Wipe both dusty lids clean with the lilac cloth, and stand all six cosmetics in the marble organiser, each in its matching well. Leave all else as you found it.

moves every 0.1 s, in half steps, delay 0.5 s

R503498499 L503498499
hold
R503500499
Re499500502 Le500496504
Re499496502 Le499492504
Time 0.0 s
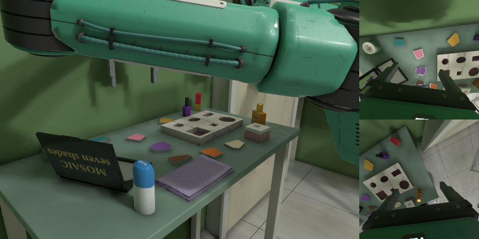C518 R554528490500600500586500552110e646487500 L467535435499600500586501552110e456494343

hold
Re499494502 L503500499e499490504
Re499490502 Le499484502
Re499488502 Le499482502
Re500490504 Le499484504
Re500486504 Le499480504
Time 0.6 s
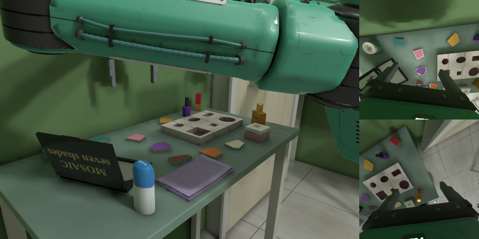C518 R554528490500600500586500552110e646486500 L467534435499600500586501552110e456493343

Re499486504 Le499478504
Re499486502 Le499478504
Re499484502 Le499478504
R503500499e499484502 Le499476504
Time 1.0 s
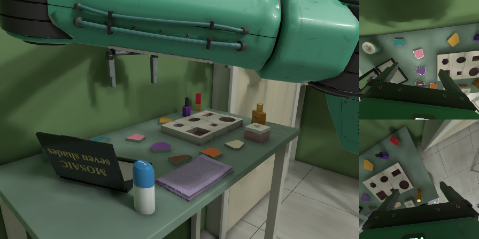C518 R554528490500600500586500552110e646484501 L467535435499600500586501552110e455489343

Re499484502 Le499476504
Re499486502 Le499478504
Re499486502 Le499478504
Re499484502 L503498499e498478506
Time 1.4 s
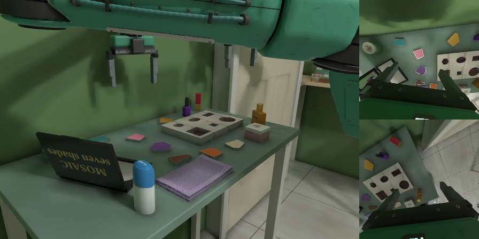C518 R554528490500600500586500552110e647480501 L467535435499600500586501552110e455484342

Re499482502 Le500474506
Re499484502 Le500474506
Re497482501 Le500476506
R503498497e497482501 L504498500e500474506
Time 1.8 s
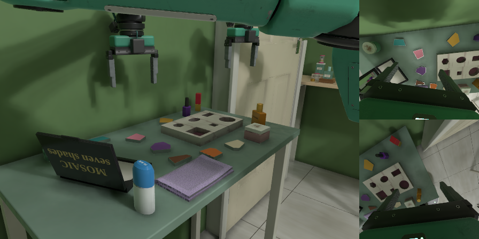C518 R554528490500600500586500552110e647476502 L467535435499600500586501552110e455479342

Re497482501 Le499472508
Re497480501 Le499472508
Re498480499 Le500470511
Re498480499 L503498499e498472510
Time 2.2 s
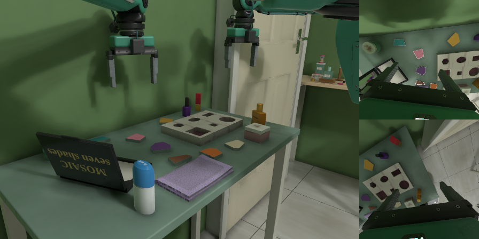C518 R554528490500600500586500552110e647471502 L467535435499600500586501552110e455473342

Re496482499 Le501476509
Re496482499 Le501474509
Re496478499 Le500472511
R504498500e496482499 L503496499e501476509
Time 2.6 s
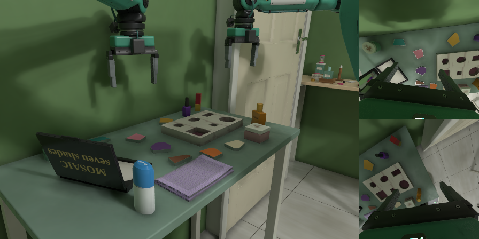C518 R554528490500600500586500552110e647467502 L467535435499600500586501551110e455466343

Re496484499 Le502478511
Re496484499 Le502478511
Re496488499 Le501482509
Re496490499 Le501486509
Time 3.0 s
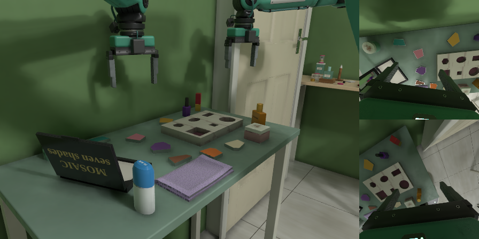C518 R554528490500600500586500552110e646462502 L467535435499600500586501551110e455460344

R503496499e496492499 Le501488509
Re496492499 Le501490509
Re496496499 L503496499e502492507
Le501492509
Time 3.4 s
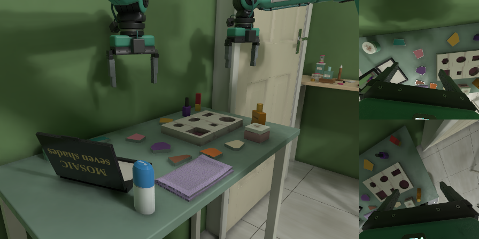C518 R554528490500600500586500551110e646458502 L467535435499600500586501551110e455456345

hold
hold
hold
hold
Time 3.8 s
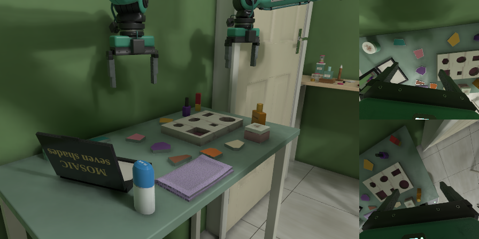C518 R554528490500600500586500552110e646456502 L467535435499600500586501551110e455453346

L515504482500496500490
L530512464500494500500
L545522444500492500500
L553528432500490500500
L558532426500488500500
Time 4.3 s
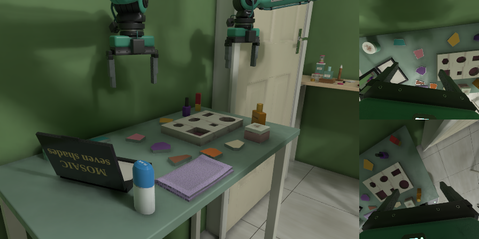C518 R554528490500600500586500552110e645456502 L467535435499600500586501551110e455452346

L561534423500488500500
L561534423500488500500e504508461
L560534424500490500500e503504463
L561534423498490499500
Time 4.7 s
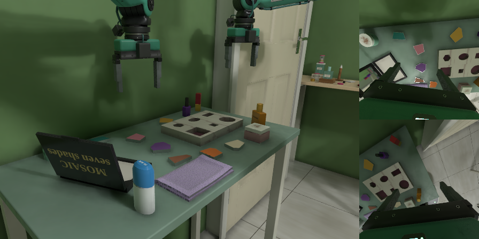C518 R554528490500600500586500551110e646456502 L474539426499600500583501556100e455454338

L561534423498488499500
L559534424500488500500
L559534424501488498500
L557532428501490498500
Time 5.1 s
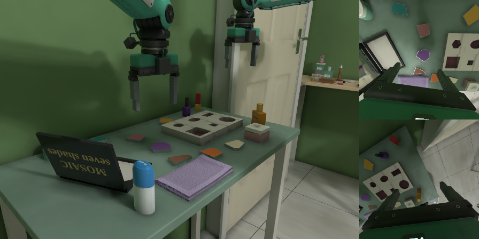C518 R554528490500600500586500551110e645456502 L487547409499600500578501563100e456456328

L549530437500490500500
L535530458
L519526479e498508510
L507516494500498500500
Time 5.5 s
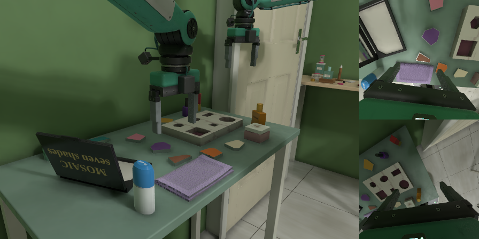C518 R554528490500600500586500552110e645456502 L499555393499600500572500569100e458460319

hold
hold
hold
hold
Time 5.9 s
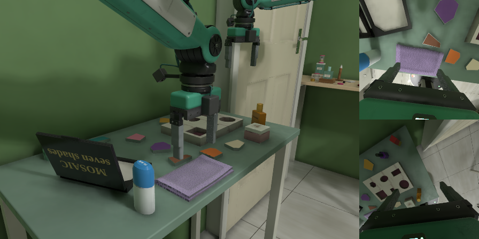C518 R554528490500600500586500551110e645456502 L508562381500600500568500573100e458462317

hold
L504496500
hold
hold
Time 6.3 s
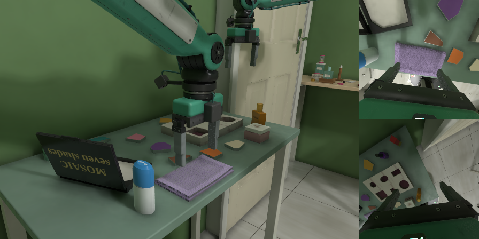C518 R554528490500600500586500552110e645456502 L508564381500600500567500574100e458463318

hold
L503518499498502499500
L502538501
L502544501
L501538498
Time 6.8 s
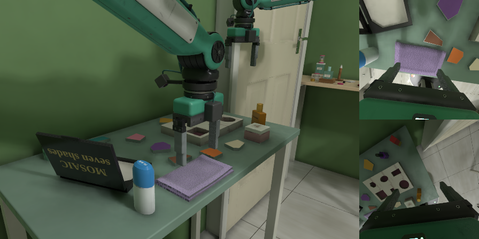C518 R554528490500600500586500551110e645456502 L509563381500600500567500574100e458463318

L501528496
L503518499
hold
hold
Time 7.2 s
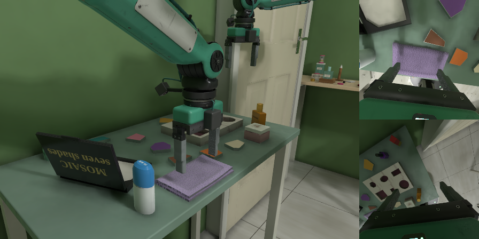C518 R554528490500600500586500551110e645456502 L509570381500600500568500573100e458466321

hold
R503498499 L503500499
L503500499500500500490
L502502501500500500490
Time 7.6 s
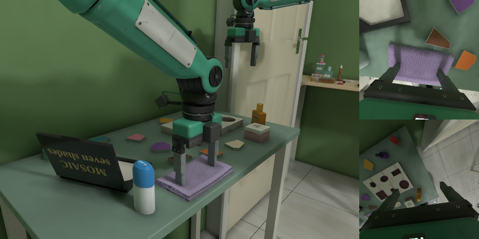C518 R554528490500600500586500551110e645456502 L508575381500600500568500573100e459468322

L502504501500500500490
L503502499500500500490
L503502499500500500490
L503502499500500500490
L503502499500500500490
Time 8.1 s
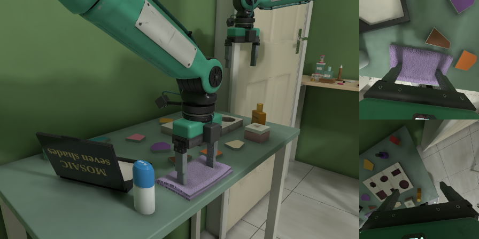C518 R554528490500600500586500551110e645456502 L508575381500600500568500573090e459468322

L501502498500500500490
L501502498500500500490
L503502499500500500490
L503502499500500500490
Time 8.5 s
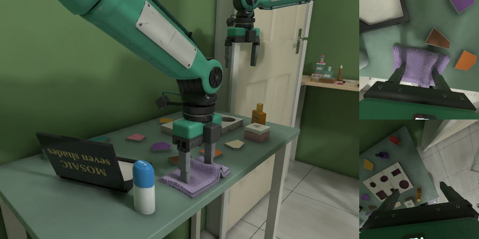C518 R554528490500600500586500551110e645456502 L509575381500600500568500573071e459468323

L503500499500500500490
L501500498500500500490
L500500500500500500490
L502500501500500500490
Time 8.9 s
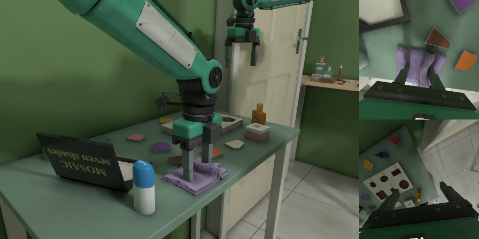C518 R554528490500600500586500551110e645456502 L509575381500600500568500573052e459468322

L503502499500500500490
L503502499500500500490
L503500499500500500490
L503500499500500500491
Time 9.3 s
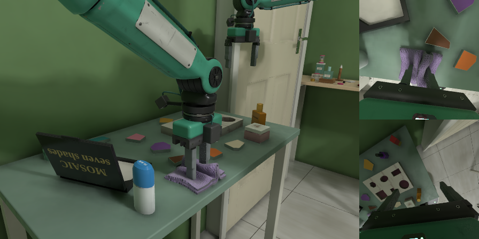C518 R554528490500600500586500551110e645456502 L509575381500600500568500573032e459468322

L501502498500500500491
L501500498500500500492
L504486501499500502492
L505466504499500502493
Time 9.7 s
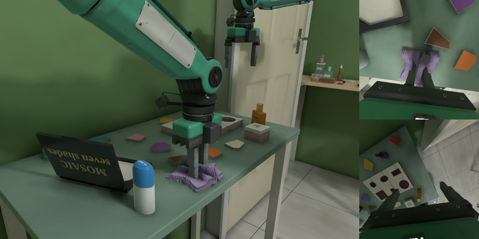C518 R554528490500600500586500551110e645456502 L509575381500600500568500573017e459468322

L516452515
L529448532500502500500e494492532
L544454553e491504563
L557462571e495520592
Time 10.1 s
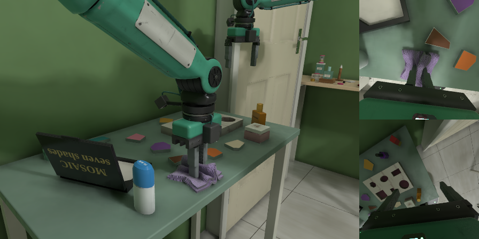C518 R554528490500600500586500551110e645456502 L509574381500600500568500573014e459468322

L565468578e500526607
L567466578e507522612
L567466578500502500500
L567468578
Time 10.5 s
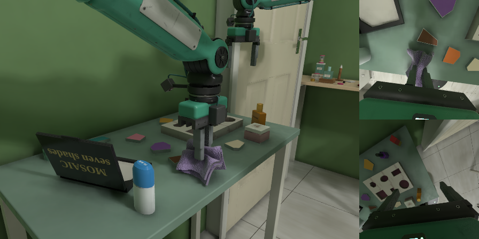C518 R554528490500600500586500551110e645456502 L514564388500600500569500573015e457467328

L564468575
L559470571e527506598
L548476559500502500500
L536482541
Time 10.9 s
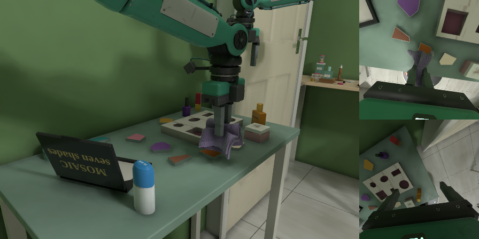C518 R554528490500600500586500551110e645456502 L528557406500600499569500572015e459472351

L520490520
hold
L501498498
L501498498
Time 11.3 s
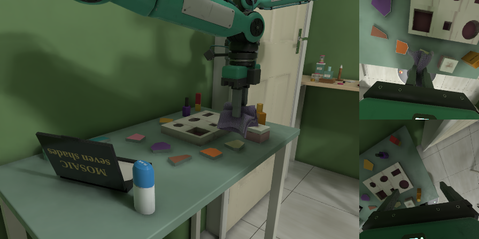C518 R554528490500600500586500551110e645456502 L540551421500600499569501572015e465474372

hold
hold
L518502515
L537506533
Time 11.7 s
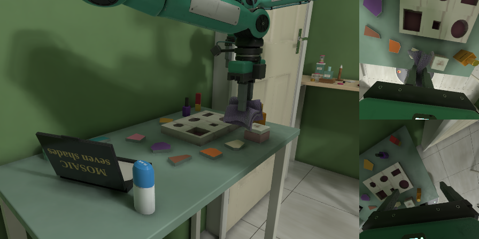C518 R554528490500600500586500551110e645456502 L543549424500600500570500572015e466474376

L556510549
L565514559e550520577
L553526548
L534538530
L515546512
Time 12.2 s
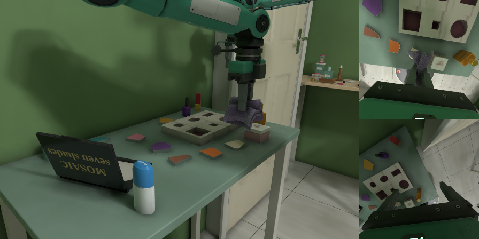C518 R554528490500600500586500551110e645456502 L545550426500600499570500572015e469476381

L504544501
L501534498
L501524498
L501512498
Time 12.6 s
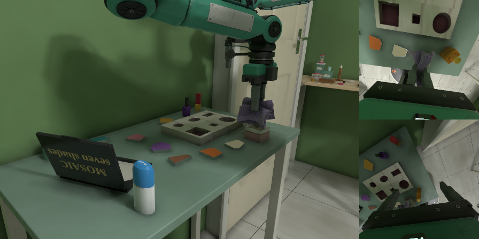C518 R555528490500600500586500551110e645456502 L557555437500600499570501572015e478481393

hold
hold
L496504505502500501500
L492506510
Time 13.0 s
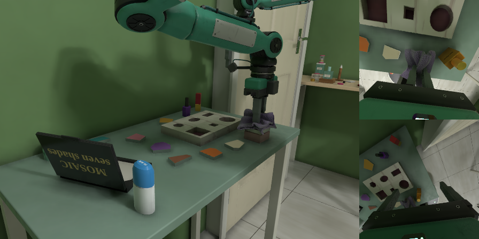C518 R554528490500600500586500551110e645456502 L558564438500600499570500572014e480486393

L490506498e496494499
L490504486
L500504478
L511506481
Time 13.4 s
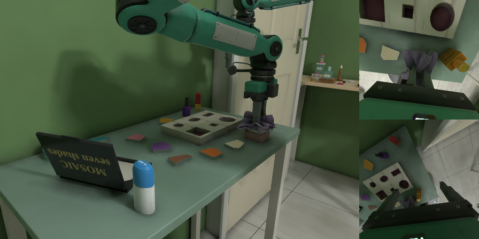C518 R554528490500600500586500551110e645456502 L558564439500600500570500572014e480486393

L519504490
L521504501
L512504513
L502504518
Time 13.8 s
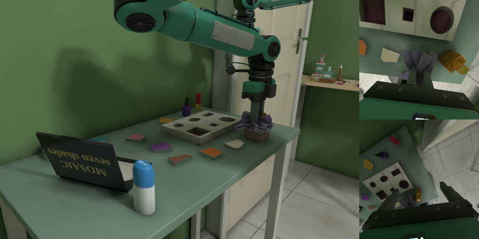C518 R555528490500600500586500551110e645456502 L556565438500600501570499572014e479485392

L489504513
L480504503
L480504490
L488504481
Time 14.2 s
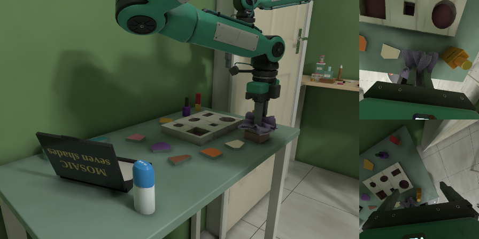C518 R554528490500600500586500552110e645456502 L559565438500600501570500572015e482486394

L500506478
L511504481
L519504490
L521506501
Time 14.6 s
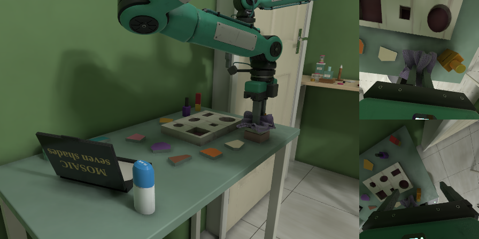C518 R555528490500600500586500551110e645456502 L557565440500600501570499572014e480486392

L510504512e513500518
L500504517e506494513
L489504513
L482504504
